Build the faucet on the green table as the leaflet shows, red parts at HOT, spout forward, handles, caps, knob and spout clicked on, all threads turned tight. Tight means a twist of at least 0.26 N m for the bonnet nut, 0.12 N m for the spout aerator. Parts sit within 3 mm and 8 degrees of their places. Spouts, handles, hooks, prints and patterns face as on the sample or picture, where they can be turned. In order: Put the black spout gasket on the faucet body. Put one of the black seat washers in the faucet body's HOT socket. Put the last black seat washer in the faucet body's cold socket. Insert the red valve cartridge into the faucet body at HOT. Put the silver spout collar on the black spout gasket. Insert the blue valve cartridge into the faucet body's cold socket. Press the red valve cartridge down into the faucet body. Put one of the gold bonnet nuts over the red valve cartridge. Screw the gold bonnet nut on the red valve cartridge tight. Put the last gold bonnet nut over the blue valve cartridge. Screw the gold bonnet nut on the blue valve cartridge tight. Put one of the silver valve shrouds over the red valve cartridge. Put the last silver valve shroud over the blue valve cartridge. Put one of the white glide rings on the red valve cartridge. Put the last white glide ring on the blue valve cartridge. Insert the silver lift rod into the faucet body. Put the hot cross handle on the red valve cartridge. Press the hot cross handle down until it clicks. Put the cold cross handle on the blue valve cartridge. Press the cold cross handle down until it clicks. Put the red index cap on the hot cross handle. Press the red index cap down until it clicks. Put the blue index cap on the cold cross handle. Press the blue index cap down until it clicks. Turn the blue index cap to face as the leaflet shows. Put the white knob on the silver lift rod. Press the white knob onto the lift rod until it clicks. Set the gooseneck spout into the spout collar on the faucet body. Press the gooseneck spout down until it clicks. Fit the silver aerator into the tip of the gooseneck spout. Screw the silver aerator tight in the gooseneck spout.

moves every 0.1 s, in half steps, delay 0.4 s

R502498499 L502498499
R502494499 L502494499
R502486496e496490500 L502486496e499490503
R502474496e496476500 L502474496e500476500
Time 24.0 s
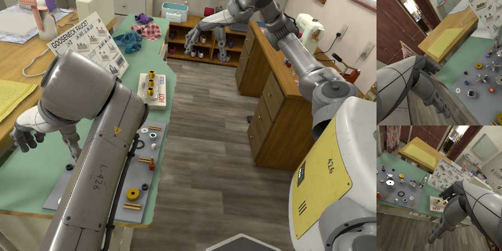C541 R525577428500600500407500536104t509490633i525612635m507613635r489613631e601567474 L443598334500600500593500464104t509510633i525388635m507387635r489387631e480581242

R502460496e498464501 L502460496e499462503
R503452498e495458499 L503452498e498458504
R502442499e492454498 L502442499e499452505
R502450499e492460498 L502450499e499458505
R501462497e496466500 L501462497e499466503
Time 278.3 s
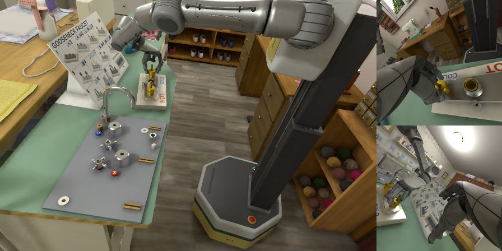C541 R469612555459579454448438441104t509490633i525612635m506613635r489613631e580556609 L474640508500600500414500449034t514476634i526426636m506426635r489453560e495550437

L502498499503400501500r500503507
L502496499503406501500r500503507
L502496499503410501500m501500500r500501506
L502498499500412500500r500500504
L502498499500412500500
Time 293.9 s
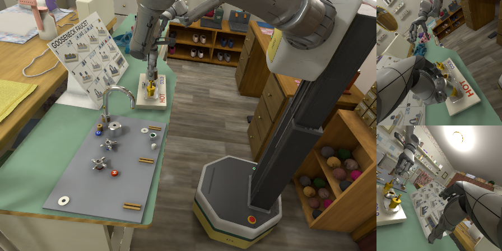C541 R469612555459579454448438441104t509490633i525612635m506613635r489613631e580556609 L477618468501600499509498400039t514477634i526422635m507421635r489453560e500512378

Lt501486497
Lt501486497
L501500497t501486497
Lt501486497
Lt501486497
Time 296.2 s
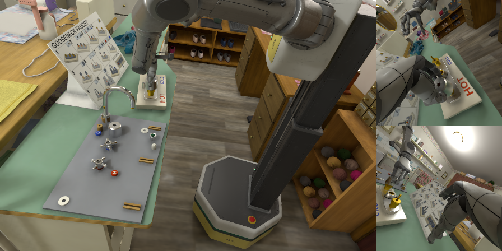C541 R469612555459579454448438441104t509490633i525612635m506613635r489613631e580556609 L477630468500600499509499400040t514477634i525422635m507422635r489453560e496524380

L502508496t500486497
L502510499t500486497
L502510499t500486497
L502510499t500486497
L502510499t500486497
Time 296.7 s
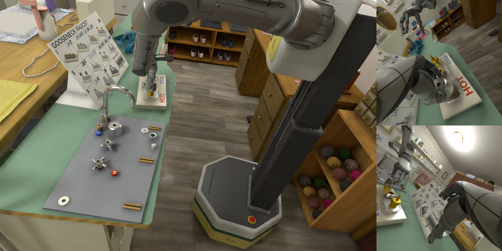C541 R469612555459579454448438441104t509490633i525612635m506613635r489613631e580556609 L477633469500600499509499400039t514477634i526422635m507422635r489453560e496527380

L502508499t500486497
L502508499t500486497
L501510497t500486497
L502510496t500486497
L503510498t500486497
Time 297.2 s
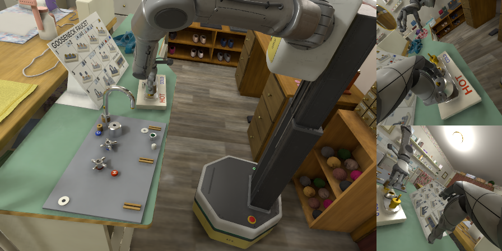C541 R469612555459579454448438441104t509490633i525612635m506613635r489613631e580556609 L477636469500600499509499400039t514477634i526422635m507422635r489453560e495529381

L502508499t499486497
L502506499t499486497
Lt499486497
Lt499486497
Lt499486497
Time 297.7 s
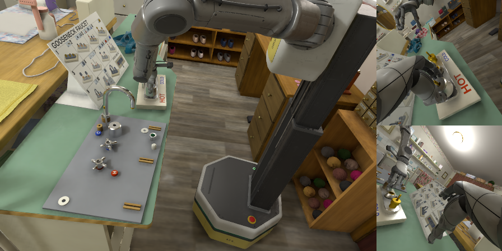C541 R469612555459579454448438441104t509490633i525612635m506613635r489613631e580556609 L477639469500600499509499400039t514477634i526422635m507422635r489453560e495532381

Lt499488498m500506498
Lt500495500i500502500m500503500
Lt500501500i500499500m500499500
hold
Li500499500m500499500
Lt500500499i500499500m500499500
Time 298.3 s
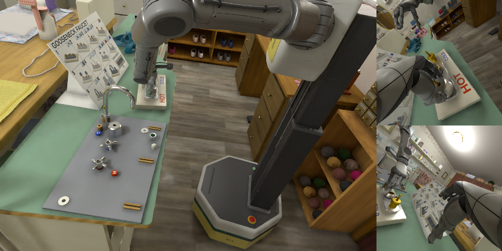C541 R469612555459579454448438441104t509490633i525612635m506613635r489613631e580556609 L477640469500600499509499400040t514478634i526422635m507421635r489453560e495533381

Lt500502500i500498500m500498500
Lt499506500i500494500m500494500r500501502
L501498497t499507500i500493500m500493500r500502506
Lt499505500r500503507
Lr500502507
Li499499500r500501505
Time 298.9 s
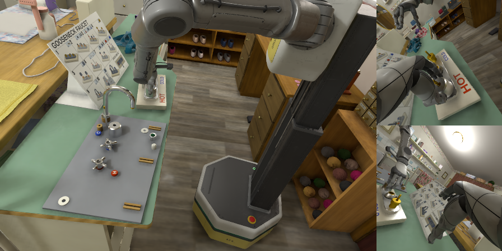C541 R469612555459579454448438441104t509490633i525612635m506613635r489613631e580556609 L477640469500600499509499400044t514480634i526419635m507419635r489453560e495533381

hold
hold
L502496499r500500501
L501480497
L501458495
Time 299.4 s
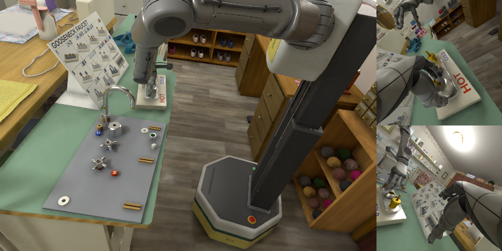C541 R469612555459579454448438441104t509490633i525612635m506613635r489613631e580556609 L477640469500600499509499400058t513487634i526412635m507412635r489457570e495533381

L495446484500488500500
L489442469500470500500
L480438449500454500500
L471432434500442500500
L469430426500436500500
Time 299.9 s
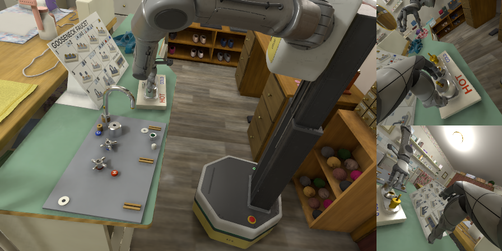C541 R469612555459579454448438441104t509490633i525612635m506613635r489613631e580556609 L477634468500600499510499400058t513487634i525412635m507412635r489457571e496529380

L469432426500432500500
L467438427500432500500e538428485
L467444427498432501500e534450475
L468454424498434501500e531470470
L468464421497434499500e525486472
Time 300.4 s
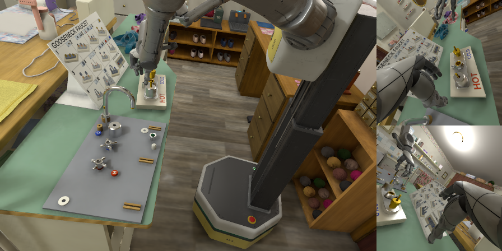C541 R469612555459579454448438441104t509490633i525612635m506613635r489613631e580556609 L469617452500600500556500417058t513487634i525412635m507412635r489457571e504509372

L468474424497432499500e517504469
L469482426496432500500e508522470
L467488427497432502500e504534470
L468494429498434501500e498540476
L472516435498440501500e487550485
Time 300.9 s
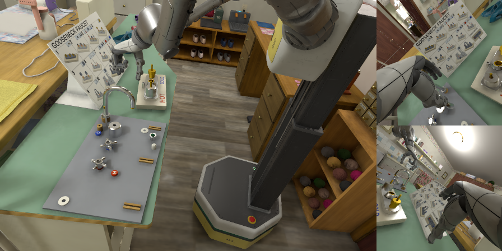C541 R469612555459579454448438441104t509490633i525612635m506613635r489613631e580556609 L460604433501600501594500466058t513487634i525412635m507412635r489457571e514497363

L477542444498448501500e477562492
L485578462498468501500e469576502
L493606483498488501500
L500608496
L503594501
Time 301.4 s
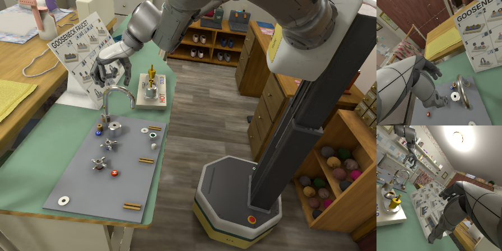C541 R469612555459579454448438441104t509490633i525612635m506613635r489613631e580556609 L452605414500600501597499525058t513487634i525412635m507412635r489457571e516505354

L504570502
L504546500
L503524498e489514513
L502508499500500500500e493504511
hold
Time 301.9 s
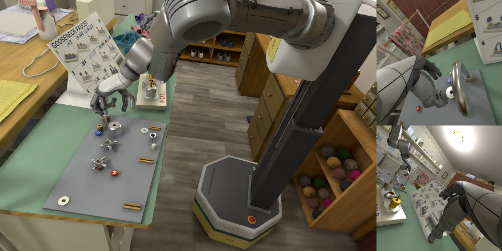C541 R469612555459579454448438441104t509490633i525612635m506613635r489613631e580556609 L450630411501600500594500535058t513487634i525412635m507412635r489457571e508524356

hold
hold
hold
L502516499
L502536499
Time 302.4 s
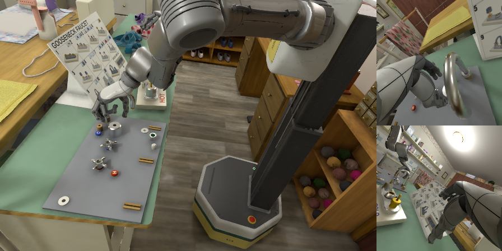C541 R469612555459579454448438441104t509490633i525612635m506613635r489613631e580556609 L450635411500600500594500535058t513487634i525412635m507412635r489457571e506528357

L502548499500502500500
L502548499e487536517
L503540501e488530516
L503526501501500502500e493524511
L503512498e498514504
Le497504506
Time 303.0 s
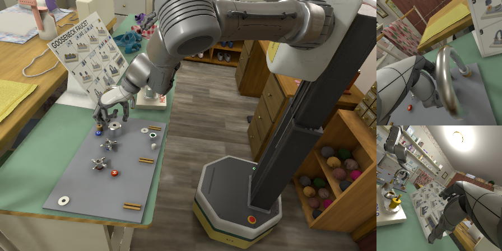C541 R469612555459579454448438441104t509490633i525612635m506613635r489613631e580556609 L450642411501600500594500534058t513487634i525412635m507412635r489457571e505533358

L502498499
hold
hold
hold
Lt501496500i500503500m500504500
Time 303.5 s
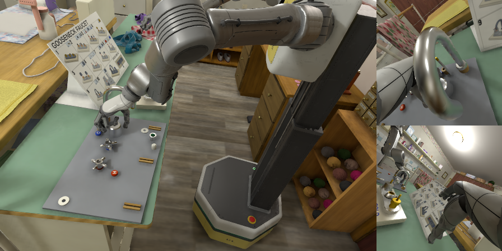C541 R469612555459579454448438441104t509490633i525612635m506613635r489613631e580556609 L450648411500600500594500534058t513487634i525412635m507412635r489457571e504537360

Lt501495500i500505500m500505500
Lt501495500i500505500m500505500
Lt501496500i500505500m500505500
Lt501496500i500504500m500505500
Li500504500m500505500
Lt501497500i500504500m500505500
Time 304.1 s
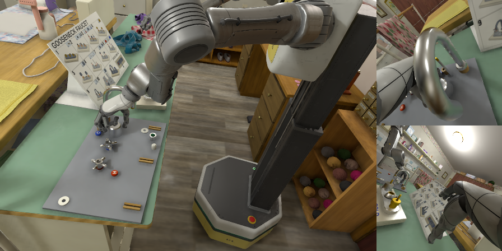C541 R469612555459579454448438441104t509490633i525612635m506613635r489613631e580556609 L450648411500600500594500534052t513483634i525415635m507415636r489457571e504537360

Lt500501500i500504500m500500499
Li500504500
Lt500496500i501500500m500503499
Lt501489499i500502500m500506500r500500498
Lt501484498i499504499m500508499r500500497
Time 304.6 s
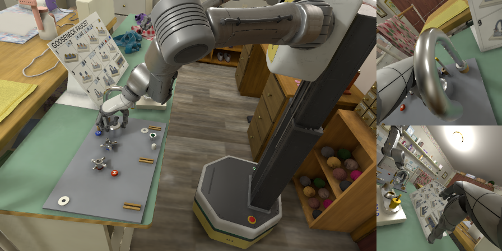C541 R469612555459579454448438441104t509490633i525612635m506613635r489613631e580556609 L450648411500600500594500534042t514480634i525422635m507422636r489457571e504537360

Lt501485497i499506499m500508498r500500497
Lt501485497i499508498m500509497r500500497
Lt501485497r500500497
Lt501485497r500500497
Lt501485497r500500497
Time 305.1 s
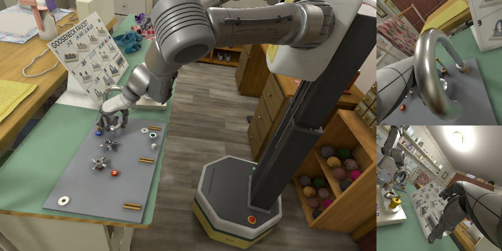C541 R469612555459579454448438441104t509490633i525612635m506613635r489613631e580556609 L450648411500600500594500534040t514479634i526423635m507422636r489457569e504537360

L502486499t501485497r500499497
L502464499t501484497r500499497
L502436499t501484497
L503412501t501484497r500499498e514442488
L503392501t501484497e520428483
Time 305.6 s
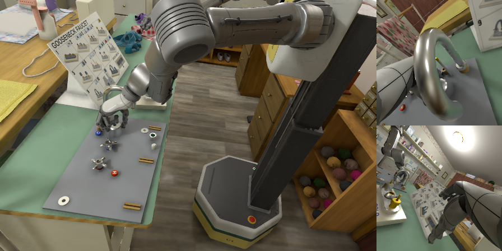C541 R469612555459579454448438441104t509490633i525612635m506613635r489613631e580556609 L450648411500600500594500534039t514479634i526424635m507423635r489456564e504537360

L502376499t501485497r500498499e526422485
L502366499t501485497e532420484
L501362502t501485497e535424484
L509380527499508498500t501485497e524438498
L519410568499522498500t501485497e503454521
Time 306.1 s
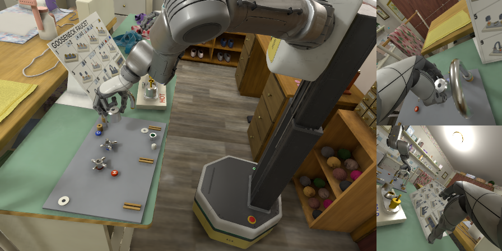C541 R469612555459579454448438441104t509490633i525612635m506613635r489613631e580556609 L450627411500600500594500534039t514478634i526424635m507423635r489455561e508525356

L524448602499532498500t501485497e480472542
L529478622500538500500t501485497e464486558
L531496630500540500500t501485497e457496569
L533506629500542500500t501485497e455502574
L533514629502540499500t501485497e456510579
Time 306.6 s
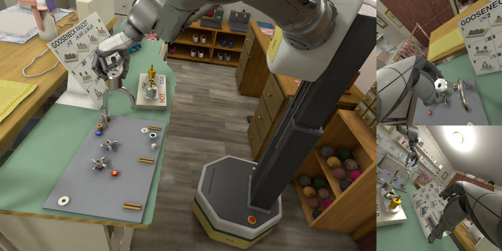C541 R469612555459579454448438441104t509490633i525612635m506613635r489613631e580556609 L453596423500600500598500520039t514478634i526424635m507423635r489453560e514506356

L534522626503540501500t501485497e456518583
L533532624503540501500t501485497m500509498
L532538623503540501500t501485497
L530548619502538499500t501485497e463544591
L529554617502538499500t501485497i499506499e468546592
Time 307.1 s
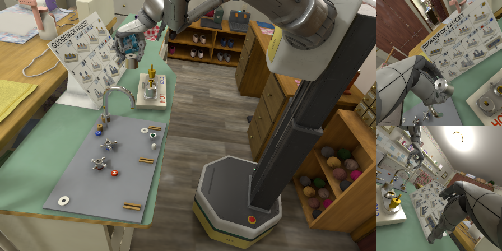C541 R469612555459579454448438441104t509490633i525612635m506613635r489613631e580556609 L461598455500600499599500486039t514478634i526424635m507423635r489453560e505506371

L529556615503538501500t501485497e473552589
L529556610503536501500t501485497e478560586
L525556594503530501500t501485497e485560578
L519556568503522501500t501485497e490558559
L510552538503514501500e493554536
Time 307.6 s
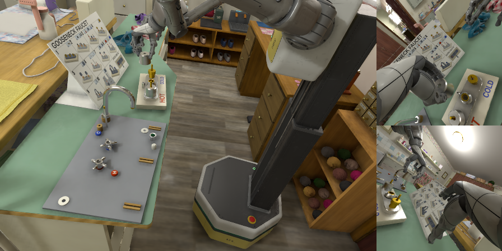C541 R469612555459579454448438441104t509490633i525612635m506613635r489613631e580556609 L469611488501600499588499452039t514478634i526424635m507423636r489453560e495514395

L505544513e495550515
L502530499e497536502
L500512496e499516503
hold
hold
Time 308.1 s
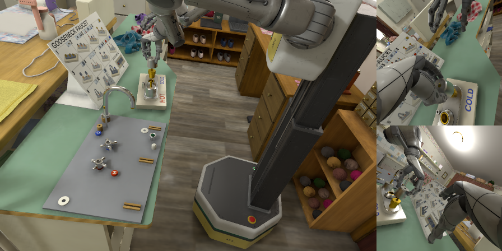C541 R469612555459579454448438441104t509490633i525612635m506613635r489613631e580556609 L474625508500600499575499434039t514478634i526424635m507423636r489453560e492527414

hold
hold
hold
hold
L502500496
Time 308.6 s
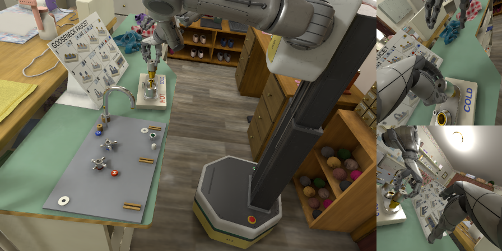C541 R469612555459579454448438441104t509490633i525612635m506613635r489613631e580556609 L473628508500600500575500434039t514478634i526424635m507423636r489453560e491531414

L502504496
L502506496
L503506498
L503504498
L502504496
L502504496
L501504497
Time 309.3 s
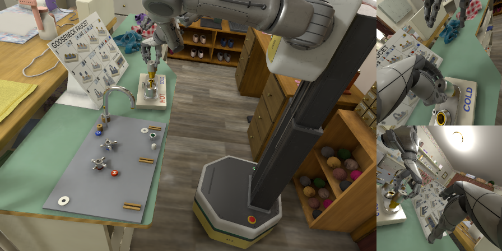C541 R469612555459579454448438441104t509490633i525612635m506613635r489613631e580556609 L473629508500600500575500434039t514478634i526424635m507423636r489453560e491532414

L501504497
L501506497
L502508499
L503510498t502485498m499510497
L502510496
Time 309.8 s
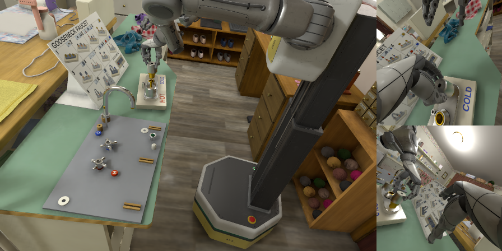C541 R469612555459579454448438441104t509490633i525612635m506613635r489613631e580556609 L474631508500600500575500434039t514478634i526424635m507423636r489453560e491534414

L501510497
L501508497
L502508496
L502510496
L502510499
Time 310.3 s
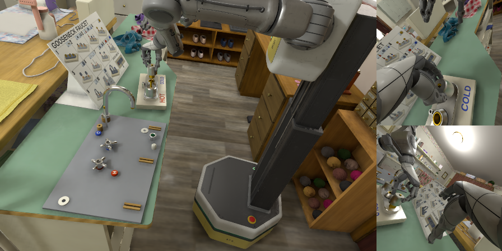C541 R469612555459579454448438441104t509490633i525612635m506613635r489613631e580556609 L474634508500600500575500434039t514479634i526424635m506424636r489453560e491537414

L502510499
L501510497
L502508496
L502508496
hold
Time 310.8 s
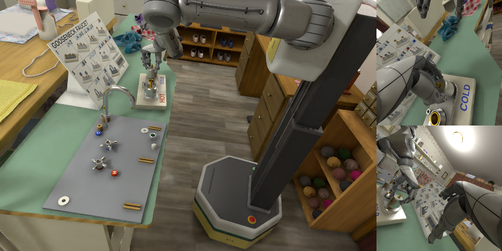C541 R469612555459579454448438441104t509490633i525612635m506613635r489613631e580556609 L474637508500600500575500434039t514479634i526424635m506424636r489453560e491540414

L502502499
hold
hold
Lt501487497i499505499m500508497
Lt501494499i500502500m500503499
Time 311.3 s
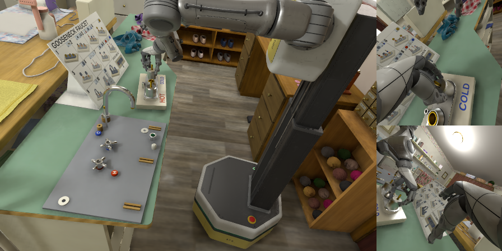C541 R469612555459579454448438441104t509490633i525612635m506613635r489613631e580556609 L474639508500600500575500434039t514479634i526424635m506424635r489453560e491542414

Lt500501500i500499500m500500501
L502500496m500499500
Li500499500m500499500
Lt500501500i500499500
Lt500502500i500497500m500498500
Lt499503500i500496500m500496500
hold
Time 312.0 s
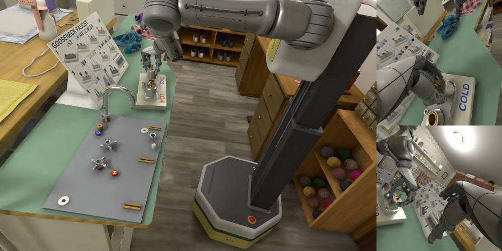C541 R469612555459579454448438441104t509490633i525612635m506613635r489613631e580556609 L474639508500600500575500434042t513481634i526423635m506423636r489453560e491542414

Lt500499500r500502505
Lr500503507
Lt500498500r500503507
Lt500498500r500501505
L501482497r500500504e500480507
L501464497m501500500
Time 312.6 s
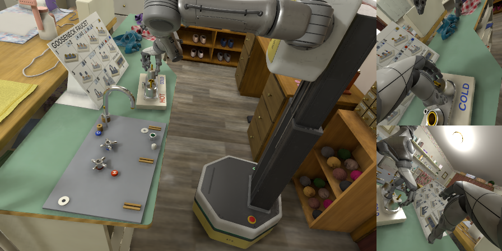C541 R469612555459579454448438441104t509490633i525612635m506613635r489613631e580556609 L474639508500600500575500434049t513483634i526418635m506418636r489454562e491542414

L502444492
L503434485
L503444468
L504464456
L502484464e502482476
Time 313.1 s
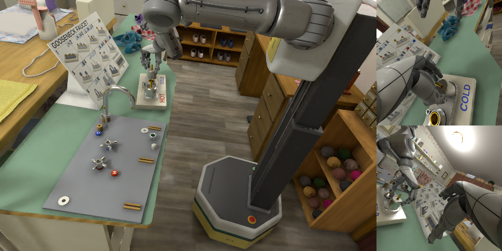C541 R469612555459579454448438441104t509490633i525612635m506613635r489613631e580556609 L473636508500600500575500434046t513481634i526418635m506418636r489457571e491538414

L500494484
hold
hold
hold
Lt500502500i499496501m499502499
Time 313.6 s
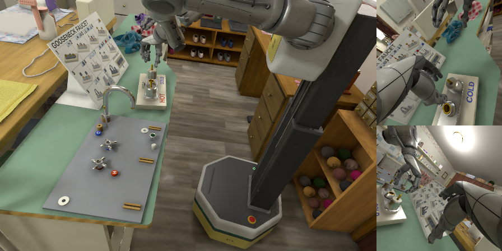C541 R469612555459579454448438441104t509490633i525612635m506613635r489613631e580556609 L474624500500600500575500434046t513481634i526418635m507418636r489456571e491529406

Lt498510501i497487502m498517489
L502498496t497520501i495478501m499528472
Lt496524499i494476498m500529457
Lt497518497i496484497m499516461
Lm501506476
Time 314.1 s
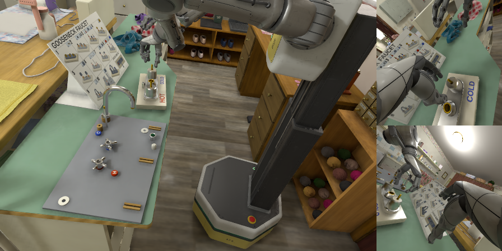C541 R469612555459579454448438441104t509490633i525612635m506613635r489613631e580556609 L474624500500600500575500434047t513481634i526417636m507419635r489456571e491528406

Li496498499
Lm501500497
L502498496t500497500i498501500
L503494482500496500500t501494501i500506501
L503486461500488500500t501491501i500509501
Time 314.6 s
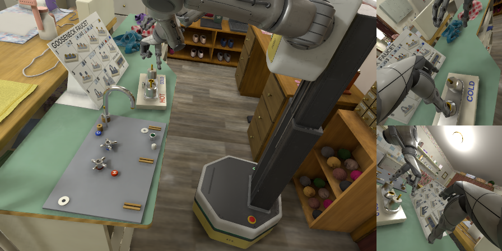C541 R469612555459579454448438441104t509490633i525612635m506613635r489613631e580556609 L474624500500600500575500434071t509509633i519389635m506453584r489456571e491528406

L503480433500480500500t502490500i500509500
L503476410500474500500t502489500i500509500e510482437
L506474390500468500500t502490496i500510497e515478422
L508470378500464500500t502490494i500510494e523474415
L508472370500460500500t503491491i500510491e529476407
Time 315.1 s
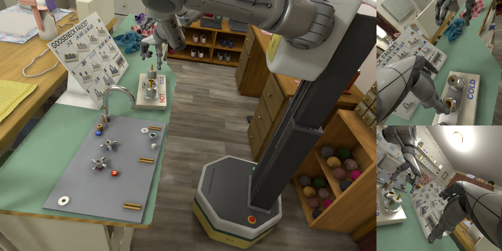C541 R469612555459579454448438441104t509490633i525612635m506613635r489613631e580556609 L474623497500600500578500437063t510503634i516395636m507453581r489456571e492527403

L505474370498460501500t502491492i500509491e535478408
L506478367497460499500t502492495i500505495e540480410
L506480367499460498500t500499501i500501501m500500499e547482410
L507482364499460498500t499505503i500499499e555484411
L508486366497460499500t500502499i501503498e558488416
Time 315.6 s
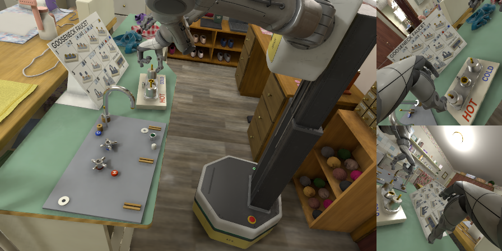C541 R469612555459579454448438441104t509490633i525612635m506613635r489613631e580556609 L475616468500600501593501464036t513485627i516413629m507453581r489456571e497522380

L505508377497462499500t501497497i500503498e549504432
L505540393497466499500t501495497i500503500e533520449
L504578431497478499500t501496499e502544483
L502606471t500499500i500502500e477570511
L500608496500498500500t500496499i501506498m500500498r500500498e467570524
